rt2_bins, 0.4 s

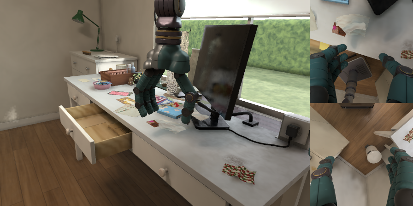R 750 66 984, 0 0 -100, 0 100 0, 202, tips 0 -119 232, 37 116 235, 0 116 235, -37 116 235. L 444 577 862, 0 -1 -100, 90 -43 1, 118, tips 0 82 232, 37 -65 235, 0 -65 235, -37 -68 235. Camera 505 -129 1145, -13 93 -34, 99 15 3

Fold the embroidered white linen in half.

0 128 128 128 128 128 128 0 128 128 128 128 128 128 128 128 128 128 128 128 95 167 127 128 128 134 149 128 118 128 128 140 128 128 140 128 128 140 128
